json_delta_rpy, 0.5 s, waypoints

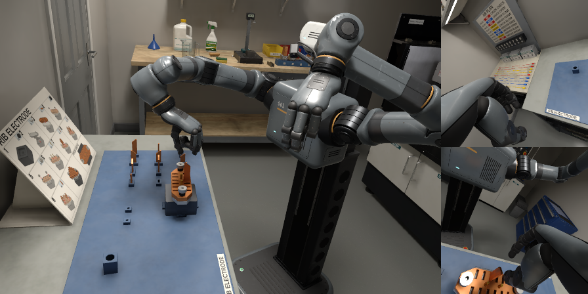R 554 30 203, -3 2 -100, -75 66 4, 12, tips 17 26 123, 25 66 125, 6 44 74, -13 40 66. L 474 355 375, -1 0 -100, -88 -47 1, 35, tips 17 -21 124, 26 -72 125, 6 -72 124, -13 -40 67. Base. Camera 938 779 650, -49 -74 -45, -85 51 9

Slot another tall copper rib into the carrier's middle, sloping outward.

{"right": {"position": {"x": 0.0, "y": 0.1, "z": 25.6}, "rotation": {"roll": -0.1, "pitch": 0.1, "yaw": 0.0}, "thumb": {"thumb_x": 0.2, "thumb_y": 0.5, "thumb_z": 0.0}, "index": {"index_x": -0.4, "index_y": -0.7, "index_z": 0.0}, "middle": {"middle_x": 0.0, "middle_y": -0.1, "middle_z": 0.3}, "ring": {"ring_x": -0.1, "ring_y": 0.0, "ring_z": 0.2}}, "left": {"position": {"x": 0.7, "y": 0.0, "z": 0.5}, "thumb": {"thumb_x": -0.4, "thumb_y": 0.2, "thumb_z": 0.0}, "index": {"index_x": 0.4, "index_y": 0.0, "index_z": 0.0}, "middle": {"middle_x": 0.0, "middle_y": -0.3, "middle_z": 0.0}, "ring": {"ring_x": -0.2, "ring_y": 0.0, "ring_z": 0.1}}, "base": {"forward": 0.0, "left": 0.1, "turn_left": 0.0}}
